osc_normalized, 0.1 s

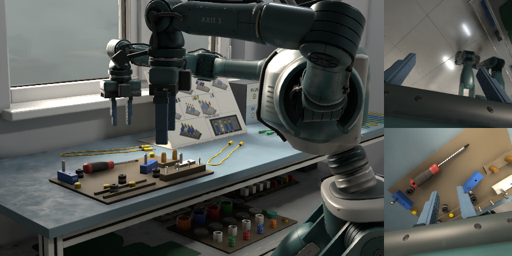R 553 -212 157, -1 0 -100, -87 -49 1, 32. L 348 370 259, 0 0 -100, 0 -100 0, 110. Base. Camera 223 1364 475, 7 -98 -21, -100 -8 1

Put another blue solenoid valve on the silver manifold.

[0.106, 0.107, -0.041, -0.001, 0.000, 0.149, 0.42, 0.000, 0.000, 0.000, 0.000, 0.000, 0.000, -1.00, 0.000, 0.000, 0.000]
